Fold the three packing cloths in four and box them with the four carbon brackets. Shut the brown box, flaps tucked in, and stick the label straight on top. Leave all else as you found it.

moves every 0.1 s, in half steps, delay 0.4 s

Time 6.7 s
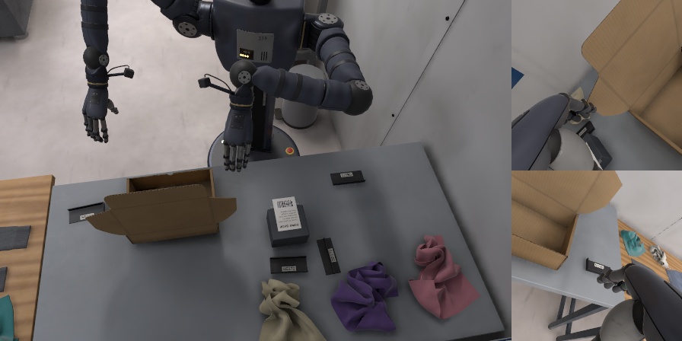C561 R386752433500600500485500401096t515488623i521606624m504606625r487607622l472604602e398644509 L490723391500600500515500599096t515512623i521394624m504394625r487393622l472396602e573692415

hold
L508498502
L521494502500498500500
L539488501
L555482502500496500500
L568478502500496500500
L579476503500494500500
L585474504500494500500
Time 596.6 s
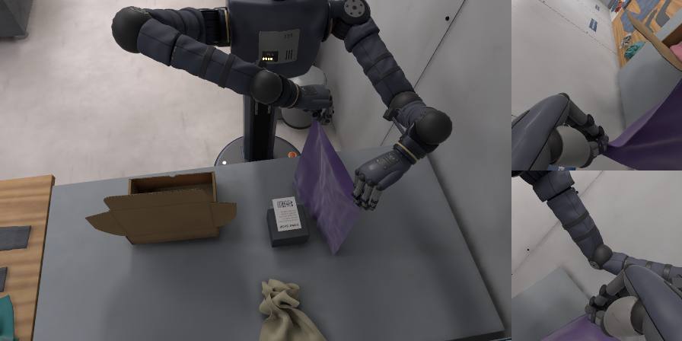C561 R547694401531595498588473539000t513545624i522550626m501551626r487547622l473549610e438638414 L567695341486591462590528533000t514458624i522451625m504450626r487453622l473451609e616709420

hold
hold
R507502504 L508500502
R543508517 L546508511
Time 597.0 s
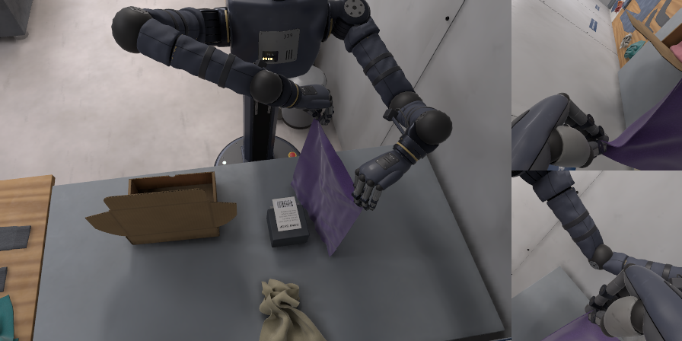C561 R547694401531595498588473539000t513545624i522550626m501551626r487547622l473549610e438638414 L567695341486591462590528533000t514458624i522451625m504450626r487453622l473451609e616709420

R583514530 L587516522e550508534
R610520538 L613520528
R614524540 L617522528
R599528535 L600528527
R575530528 L579532525
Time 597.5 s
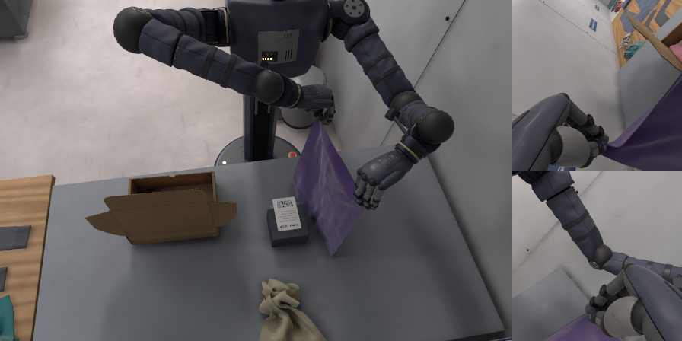C561 R548695402531595498588472539000t513545624i522550626m501551626r487547622l473549610e441638413 L568695341486591462590528533000t514458624i522451625m504450626r487453622l473451609e618709421

R552530521 L553530519
R535528515 L534526512
R519516507 L520516505
R505506503
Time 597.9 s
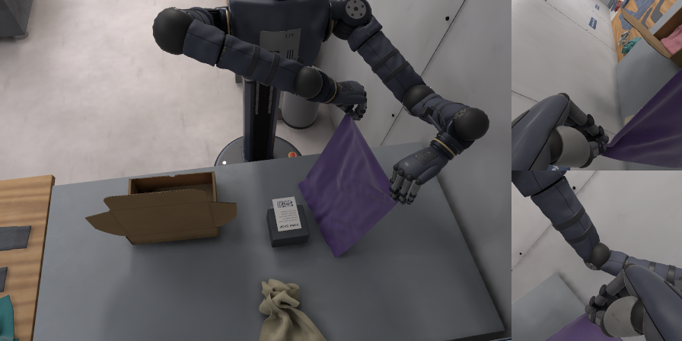C561 R570699409530595498588473539000t513545624i522550626m501551626r487547622l473549610e463636409 L591700347485591462590528533000t514458624i522451625m504450626r487453622l473451609e629712431

hold
L496500498
hold
hold
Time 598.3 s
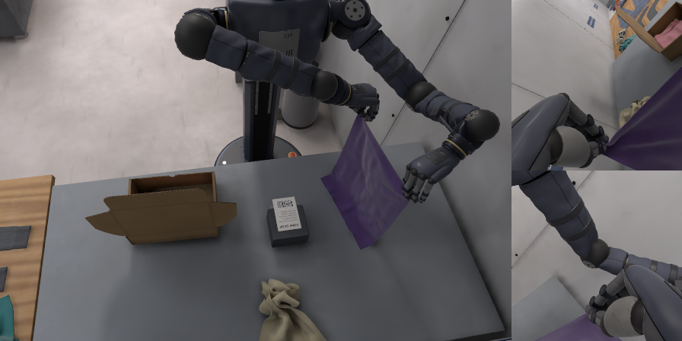C561 R581705413530595498588473539000t513545624i522550626m501551626r487547622l473549610e473638408 L602706350486591462590528533000t514458624i522451625m504450626r487453622l473451609e633715436

hold
hold
hold
hold
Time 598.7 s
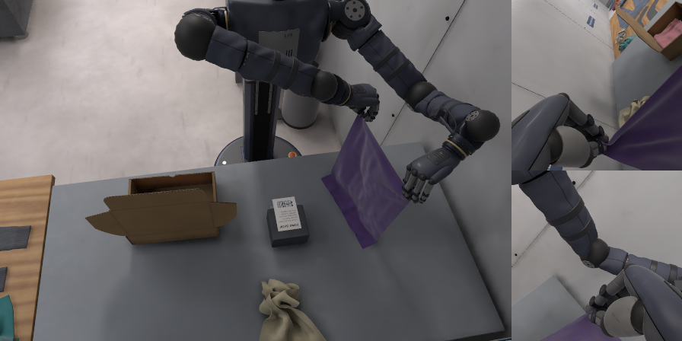C561 R581705413531595498588472539000t513545624i522550626m501551626r487547622l473549610e472638408 L602706350486591462590528533000t514458624i522451625m504450626r487453622l473451609e633715436

hold
hold
hold
hold
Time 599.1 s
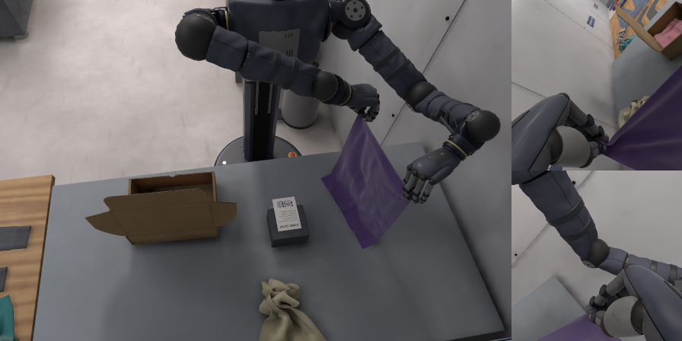C561 R581706413531595498588473539000t513545624i522550626m501551626r487547622l473549610e472638408 L602706350486591462590528533000t514458624i522451625m504450626r487453622l473451609e633715436

hold
hold
hold
hold
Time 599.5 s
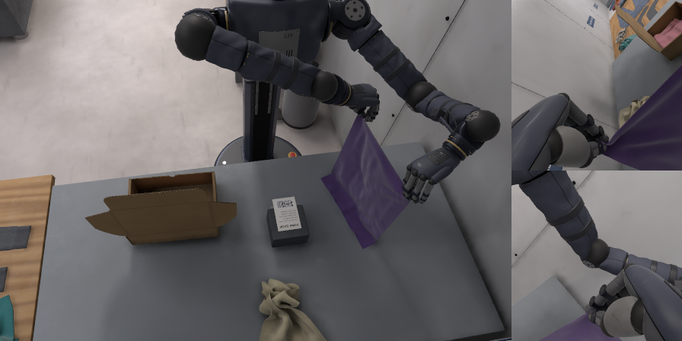C561 R581705413531595498588472539000t513545624i522550626m501551626r487547622l473549610e472638408 L602706350486591462590528533000t514458624i522451625m504450626r487453622l473451609e633715436

hold
hold
hold
hold
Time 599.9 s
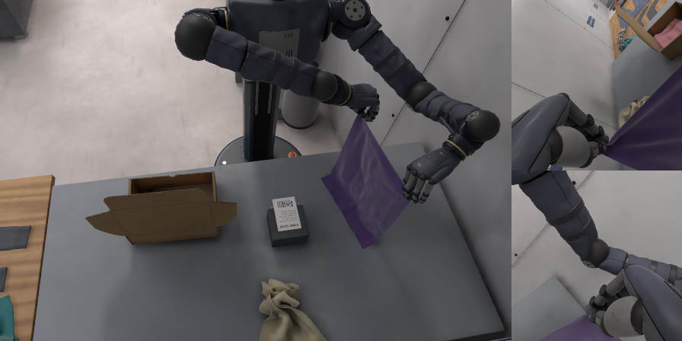C561 R581705413531595498588472539000t513545624i522550626m501551626r487547622l473549610e472638408 L602706350486591462590528533000t514458624i522451625m504450626r487453622l473451609e633715436

hold
hold
hold
hold
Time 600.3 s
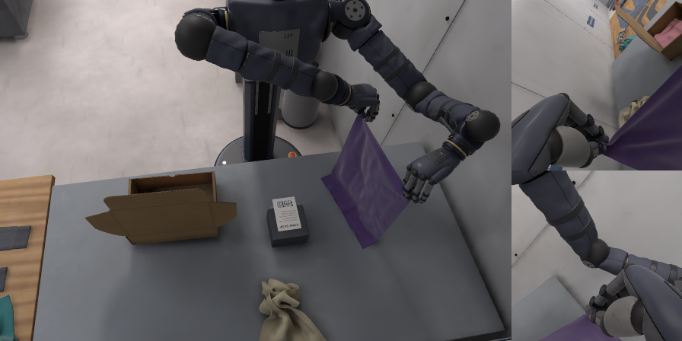C561 R581705413531595498588472539000t513545624i522550626m501551626r487547622l473549610e472638408 L602706350486591462590528533000t514458624i522451625m504450626r487453622l473451609e633715436

R515516505503500499500 L513516506505500498500
R531534509505500498500 L528532511509498495500
R539544510506500496500 L537542511512496495500
R539542510504500495500 L539542510512498495500
R535542510504500495500 L537542511512498493500
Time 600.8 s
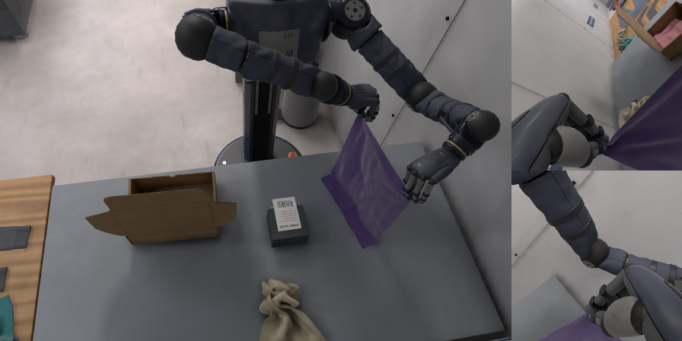C561 R581705413531595498588472539000t513545624i522550626m501551626r487547622l473549610e472638408 L602706350486591462590528533000t514458624i522451625m504450626r487453622l473451609e633715436

R532540511507500495500e528552478 L532540511511498492500
R533540514507500495500e527560477 L532538511511498492500
R534540512504500495500e528560480 L535540510512498495500
R537542511504500495500 L538540509512498495500
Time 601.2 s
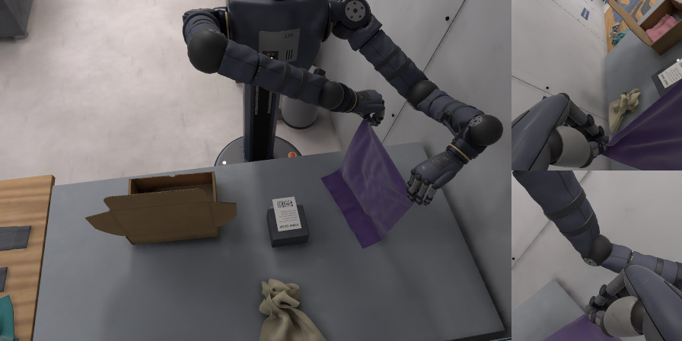C561 R589714415533594501587469538000t513545624i521550626m501551626r487547622l473549610e479645404 L609714353490595469590522536000t514458624i522451625m504450626r487453622l473451609e635716439

R537542511507500495500 L538542509512498493500
R534542512507500495500e528564489 L535542510512498493500
R534542512504500495500e529566492 L532540511511498492500
R534542512504500495500e527564495 L532538511510498494500
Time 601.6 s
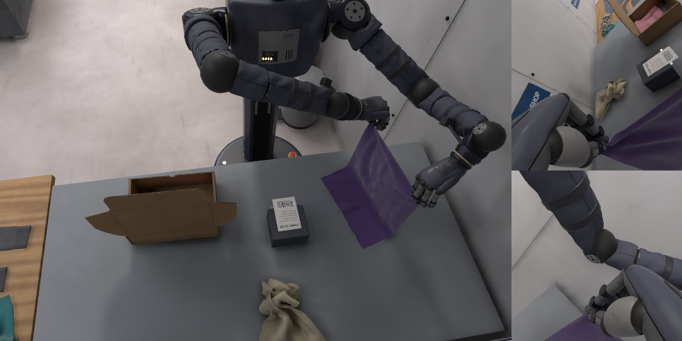C561 R596722418536593506586465537000t513545624i521550625m501551626r487547622l473549610e486657400 L617723356495597477591514539000t514458624i522451625m504450626r487453622l473451609e637716441

R534540512507500495500e528568498 L535540510512498495500
R535542510507500495500e524572501 L537540511512498493500
R535542510506500496500e522570504 L535538510511500492500
R531538510504500495500e521568508 L531536509510500494500e500498500
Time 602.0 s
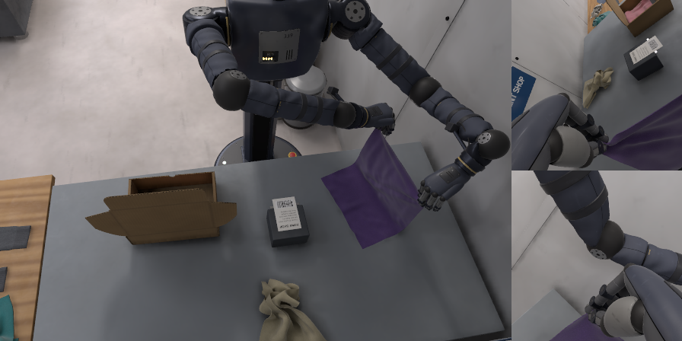C561 R604731421539592510585460535000t513545624i521550625m501551626r487547622l473549610e492670398 L625732358500599485591506542000t514458624i522451625m504450626r487453622l473451609e638716443

R528532511504500495500e518562509 L527534509509500495500e499498497
R522526509e515550510 L522526506507500495500e499496497
R515518505503500499500 L515516505506500496500
R507508504 L507508504
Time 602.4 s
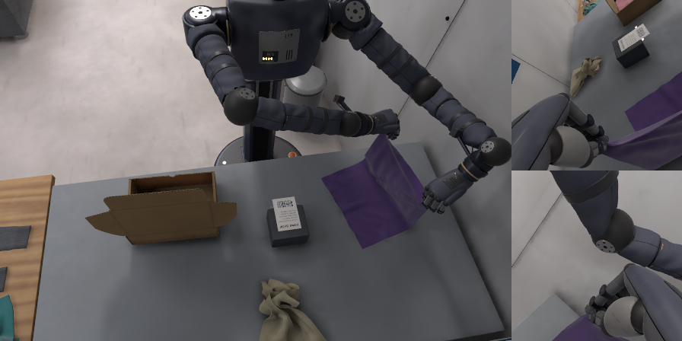C561 R612740423541590514583456533000t513545624i521550625m501551626r487547622l473549610e497685398 L633741361505600494590498543000t514458624i522451625m504450626r487453622l473451609e639716443

hold
R498500499
R498500499
hold
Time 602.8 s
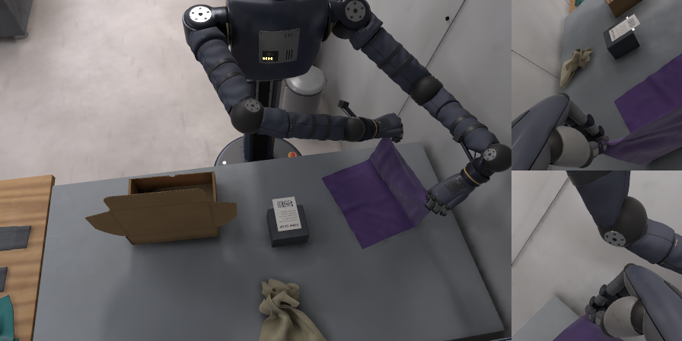C561 R617746425543589517583454532000t513545624i521550625m501551626r487547622l473549610e501695400 L638747362508600500590493542000t514458624i522450625m504450626r487453622l473451609e639715443

R500500500501500498500
hold
hold
hold
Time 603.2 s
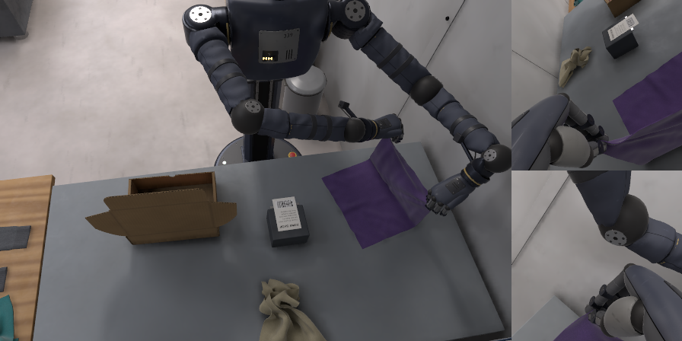C561 R617746425543589517582454532000t513545624i521550625m501551626r487547622l473549610e501696400 L638747362508600500590493542000t514458624i522450625m504450626r487453622l473451609e639715443

hold
hold
hold
R494504499 L496504498500498500500
R486510497500498500500 L490510497
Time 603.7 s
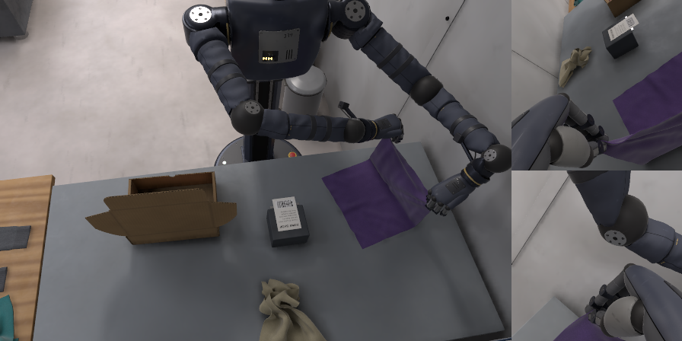C561 R617746425544588517582453532000t513545624i521550625m501551626r487547622l473549610e501697400 L638747362508600500590493542000t514458624i522450625m504450626r487453622l473451609e639715443

R478518494e480528495 L484518497501496498500
R472524493499496502500e473542496 L480522495
R467530490499494502500e466548497 L476528495501496498500
R463534489500494500500e463550498 L474530494501494498500
R461536490502494501500e462552501 L473534496502494496500
R461534490501494503500e462552504 L472534493500494496500
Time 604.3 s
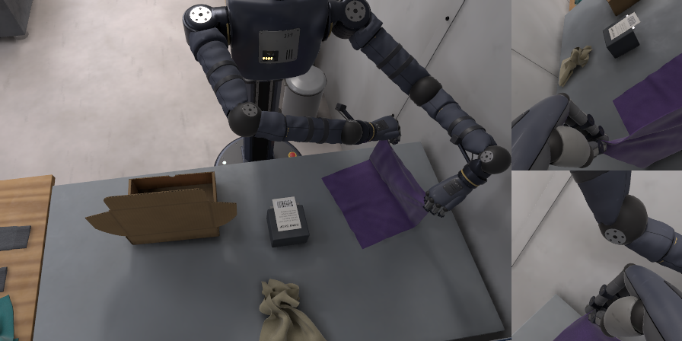C561 R615748424544588517582453533000t513545624i521550625m501551626r487547622l473549610e498699399 L637748362508600500590493543000t514458624i522450625m504450626r487453622l473451609e638717443

R460536487499494502500e462548506 L469536491501494498500
R461536488499496502500e466540506 L468534489501496498500
R462536486499498502500 L468534489502498496500
R462536486498500504500 L464536487502500496500
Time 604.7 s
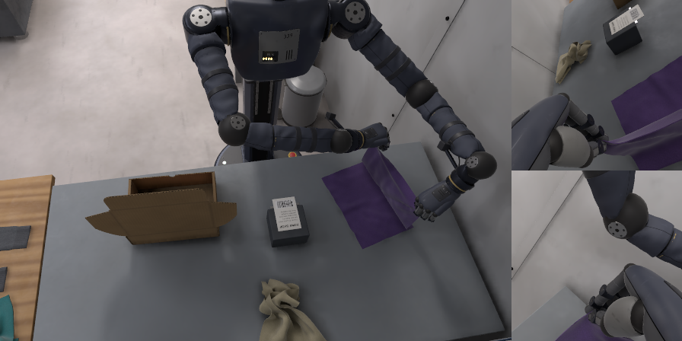C561 R607755422542589519581454536000t513545624i521549625m501551626r487547622l473549610e491710399 L631755361510599502588490547000t514458624i522450625m504450626r487453622l473451609e637720444

R463536484498500504500 L463536484502500496500
R463536484 L463536484502500496500
R462538486498500504500 L463536484503500495500
R465538485498500504500 L462538486503500495500
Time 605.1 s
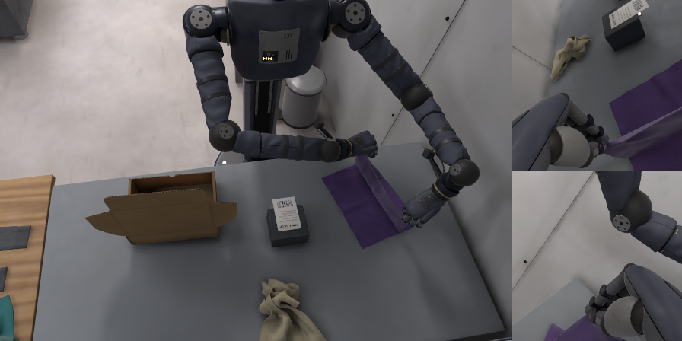C561 R599763419540589520580455539000t513545624i521549625m501551626r487547622l473549610e483718400 L625763359512599503586488550000t514458624i522450625m504450626r487453622l473451609e634724443

R465538485497500505500 L463538484
R465538485497500505500 L465538485502500496500
R467538486497500505500 L465538485503500495500
R466538488499500506500 L465538485502500492500
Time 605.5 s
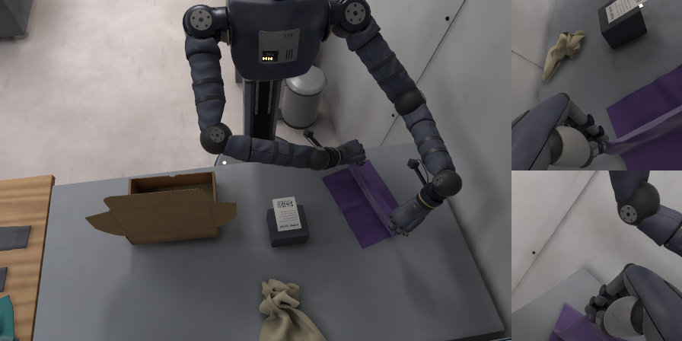C561 R591771416539590518581457539000t513545624i521549625m501551626r487547622l473549610e477722400 L617771355515599505586485549000t514457624i522450625m504450626r487453622l473451609e629727440

R466538488497500505500 L464540487504500493500
R469538487497500505500 L465540485504498493500
R475536488497500505500 L470536488504498493500
R478534489 L477532489
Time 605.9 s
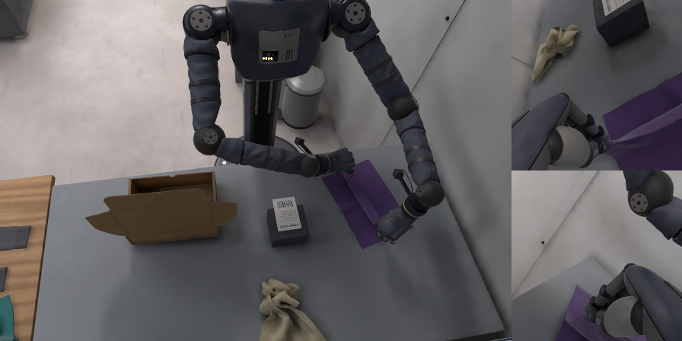C561 R584779413535592517583461540000t513545624i521549625m501551626r487547622l473549610e472725401 L609779352518598507585481549000t514457624i522450625m504450626r487453622l473451609e623729436

R485526495 L484526492
R490518497499500502500 L488518497
R494508499 L496510500
hold
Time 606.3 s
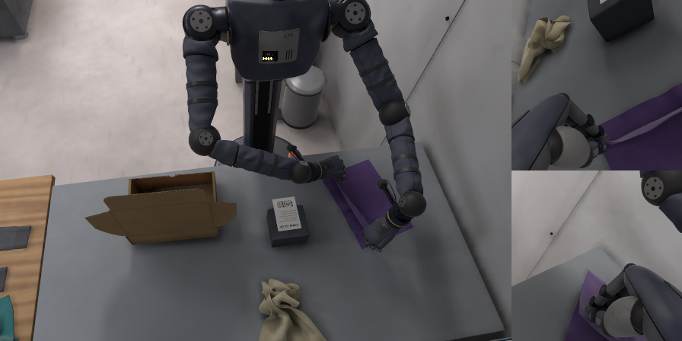C561 R577787410532594515584465540000t513545624i521550625m501551626r487547622l473549610e468727402 L602788349523597510584475549000t514457624i522450625m504450626r487453622l473451609e616731432

R500500500
hold
L500498500501500498500
hold
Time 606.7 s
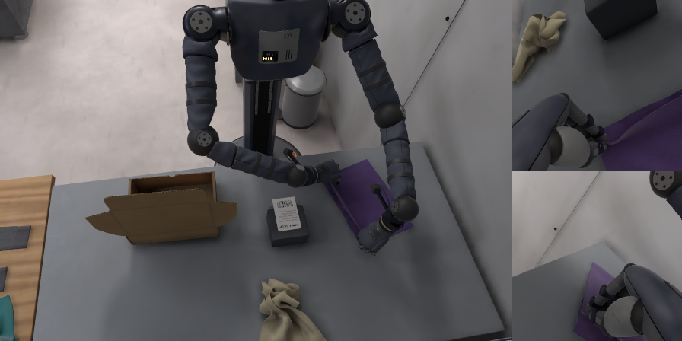C561 R574792409531594515585466541000t513545624i521550625m501551626r487547622l473549610e467729404 L600792348524597510583474549000t514457624i522450625m504450626r487453622l473451609e613731430

hold
Ri497481491
R500498500t505525487i498486493m503492495r500504500l499503500 L500498500t505474487i498514493m500507495r500497500l499497501
R500496500t503503497i500502499m502505499r499514501l498509501 L498498499t503495496i499496500m500493499r500489501l498490502
R498496499t502481501i500517500m501513498r499524502l499521500 L498496499t502515500i500484500m500484499r499480501l499478501
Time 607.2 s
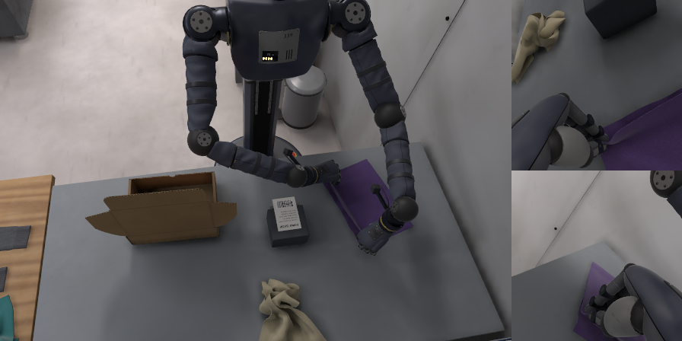C561 R574792409531594515585466541000t513545624i521550625m501551626r487547622l473549610e467729404 L600792348525596510583474549000t514457624i522450625m504450626r487453622l473451609e613731430

Rt502477501i500518500m502517499r500516500l500520500 Lt502521501i501481500m501479501r500479500l500482500
R496498500t502475501i498518499m502516499r501507499l501511499 L498498499t501524502i500481499m501484500l501489499
R496498500t500489501i499509500m501509501r501505498l501507499 L496498500t500511501i500491500m500493500l501494499
R495498497t500498500 L494496499t500503500i500498500
R495496497 L492496498m500501500
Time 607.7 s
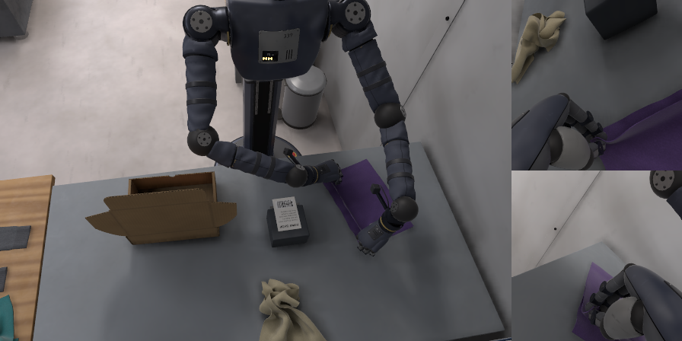C561 R574791409531594515585466541000t514543623i522555625m503557625r486560623l471558610e467729403 L600791348525596510583474549000t514458622i521444626m504443625r487443622l471441611e613731430

R493494496i500499500r500501500 L491494496t500499500
R489492495 L489492495t500499500
R485488495 L487488494
R483484494 L483484494
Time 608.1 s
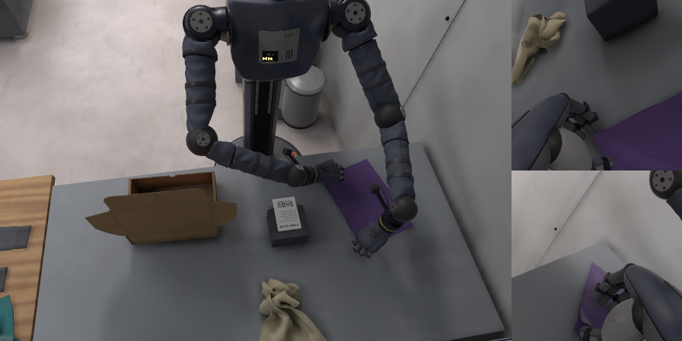C561 R573791409531594515585466541036t515521624i521572625m504572626r487571622l472573609e466728403 L599791348525596510583474549036t515479625i521428625m504428626r487429622l472428609e613731430

R484480492 L483480494
R484476492 L483476494
R485474495 L486472493
R488476497 L489476495
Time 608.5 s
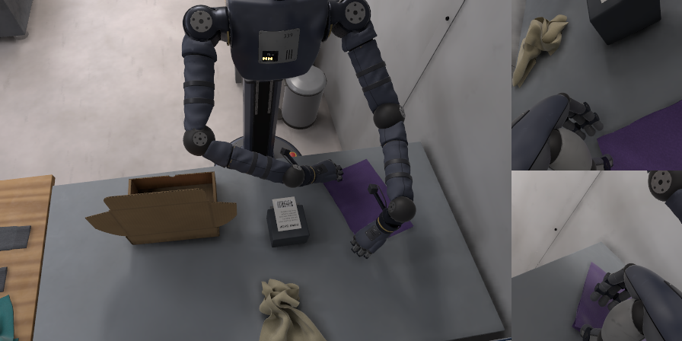C561 R571789408531594515585466541034t515523624i521571625m504572626r487572622l472574609e464727402 L597789347525596510583474549034t515478624i521429625m504429625r487428622l472427609e612730429

R492480498 L490480497
hold
R498496499
hold
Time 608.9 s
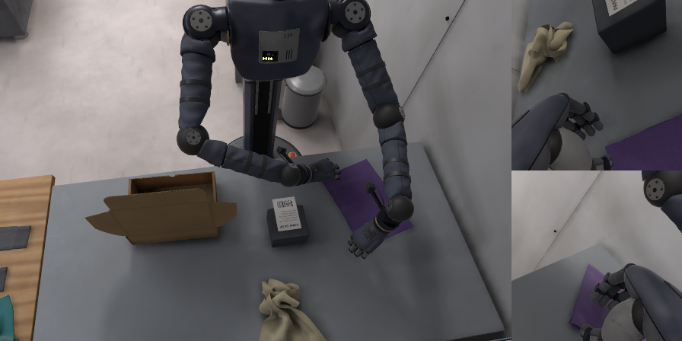C561 R568784406531594515585466541034t515523624i521571625m504572626r487572622l472574609e460724401 L594784346525596510583474549034t515478624i521429625m504429625r487428622l472427609e611729428

hold
R502498496502502496500t500495500i500505500m500504499r500505500l500504500 L504496502499500502500t500504500i500496500m500496500r500496500l500495500
R505494494504506491500t500487500i500513500m500513499r500512500l500513500 L509494504498498504500t500509500i500491500m500491500r500491500l500490500
R508492493506510487500t500486500i500514500m500513500r500513500l500513500 L517492506497496505500l500492500
R511490492510514485500l500509500 L524490510496494507500l500495500
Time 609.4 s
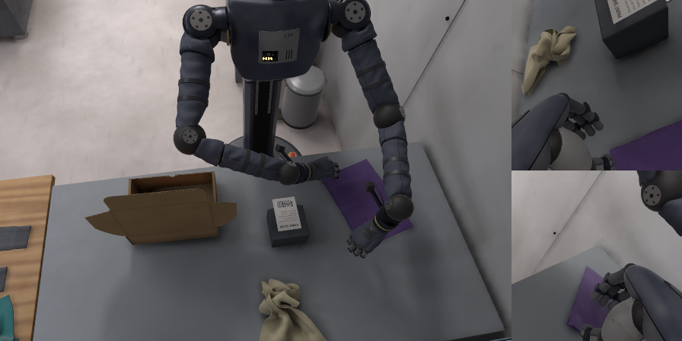C561 R567782406531594515585466541034t515523624i521571625m504572626r487572622l472574609e458722400 L592782345525596510583474549034t515478624i521429625m504429625r487428622l472427609e611728427

R513486486512518479500r500504500 L529488514497492510500
R514484485514520476500 L531488515497490512500
R516484486512520475500 L531486513495490511500
R516486486512520475500 L532486516495492511500
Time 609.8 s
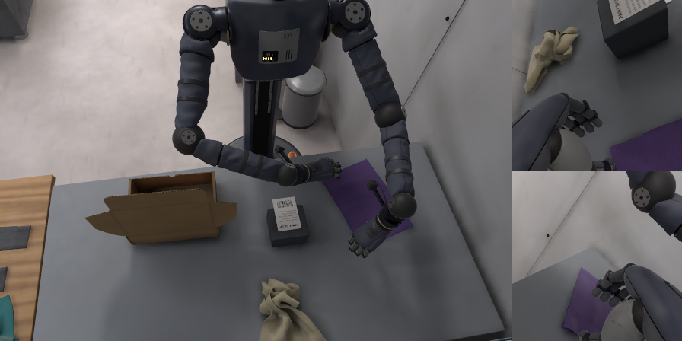C561 R568781405536592516584460536055t515512624i521582625m504582625r487582622l472585609e457725402 L594781346522597509583476550048t515484624i521422625m504422626r487421622l472419609e613729429

R516488486512522475500 L533486518497492512500
R514490485513522478500 L534490521497490512500
R514492485512524484500 L531492524495484511500
R514496485514528489500 L525494526494478513500
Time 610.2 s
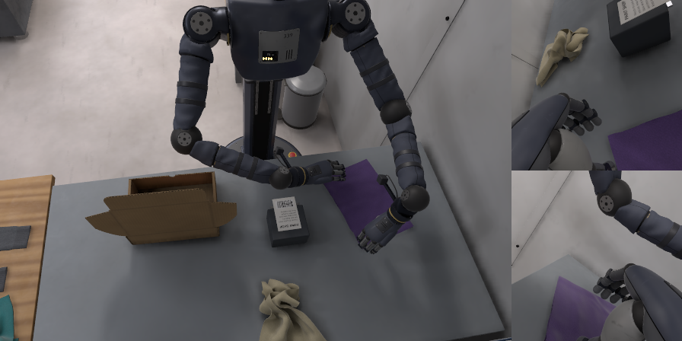C561 R571777402553583518580444521062t515508624i521586625m504585625r487586622l472588609e454734408 L600778348514599507581484556051t515486624i521420625m504420626r487420622l472417609e619731434

R513498486514530494500 L525498530493476514500e535518557
R511500486515530496500 L526500533492474516500
R511500486515532496500 L527500536495474515500
R511502486513532495500 L526502537495474515500
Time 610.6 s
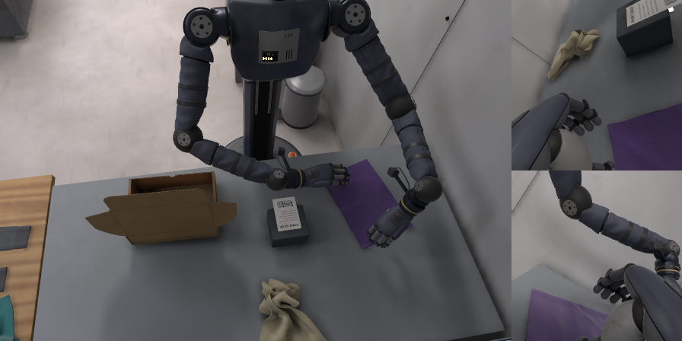C561 R575774398568572515573431502062t515508624i521586625m504585625r487586622l472588609e453743416 L607776353506600505577493563052t515486624i521420625m504420626r487420622l472417609e625733441

R512502484513530495500 L526502537493474514500
R512504484515530496500 L526500537493474514500
R514506485515532496500 L526500537493474514500
R514506485512532497500 L524502536493474514500
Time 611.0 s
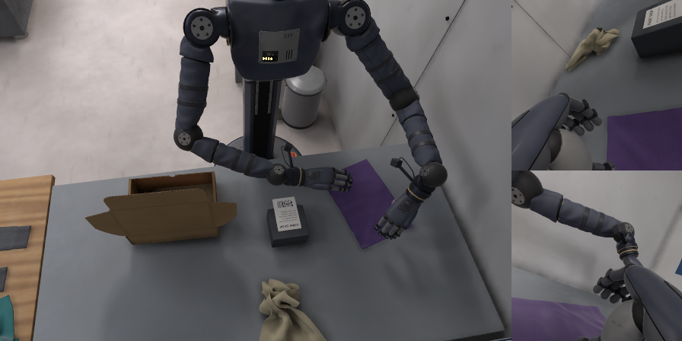C561 R578774394573568507568430478062t515508624i521586625m504585625r487586622l472588609e453747419 L612776359494600500564504577052t515486624i521420625m504420626r487420622l472417609e632737454

R516506486513528502500 L521502535496476513500
R515506487511524510500e519468460 L517502533499480511500
R514506485511522519500 L512506530501482507500
R512508484510520525500 L511508528502484505500
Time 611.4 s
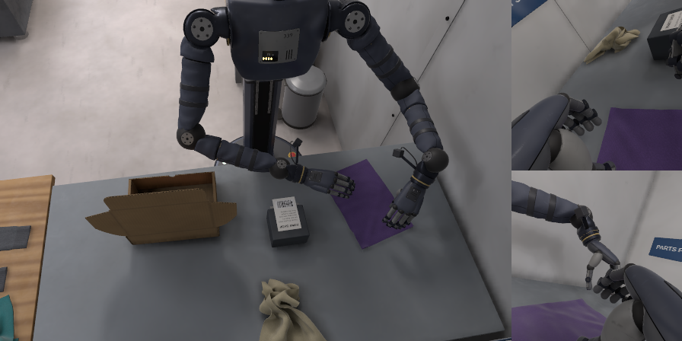C561 R581775391576565498558431456062t515508624i521586625m504585625r487586622l472588609e454750423 L617776367484598492547514587052t515486624i521420625m504420626r487420622l472417609e637740469

R512512488510518529500 L509508527502484505500
R512512488510516529500 L508506529504484506500
R514512489510516529500 L508506529505484504500
R515512487512516530500e556450467 L508506529503484504500
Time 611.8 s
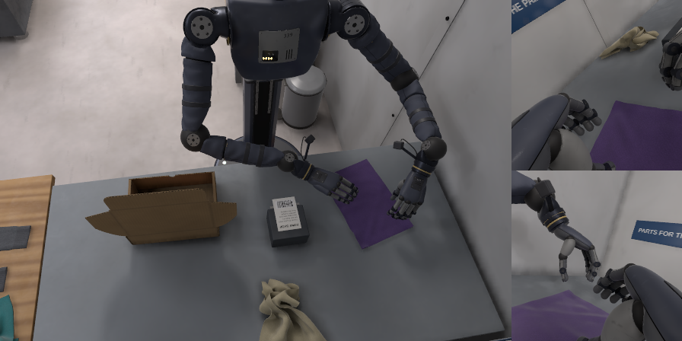C561 R584776388572569490552437442062t515508624i521586625m504585625r487586622l472588609e459745416 L620776373478597488533519592052t515486624i521420625m504420626r487420622l472417609e639741480

R515512487512516530500e560452474 L507508528503486504500
R513512486510516529500e562458483 L507506528504486506500
R514512489510518529500 L506504523504484506500
R513510491511518528500e558484504 L505504522503484504500
